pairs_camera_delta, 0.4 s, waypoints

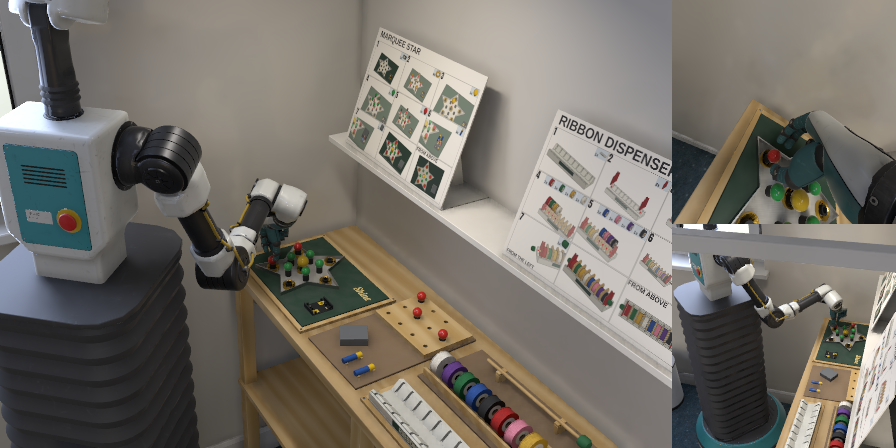R -168 74 2090, -1 87 49, -41 -45 79, 33, tips 15 23 124, 24 70 125, 6 70 125, -10 41 65, -21 40 59. Base. Camera 1160, 1 -87 -49

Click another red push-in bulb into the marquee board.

position x=+61 y=+0 z=-41 rotation rx=+0.4 ry=+0.4 rz=+0.1 thumb thumb_x=+0 thumb_y=+0 thumb_z=+0 index index_x=+0 index_y=+0 index_z=+0 middle middle_x=+0 middle_y=+0 middle_z=+0 ring ring_x=+0 ring_y=+0 ring_z=+1 little little_x=+0 little_y=+0 little_z=+0 | base forward=+0 left=+0 turn_left=+0.0
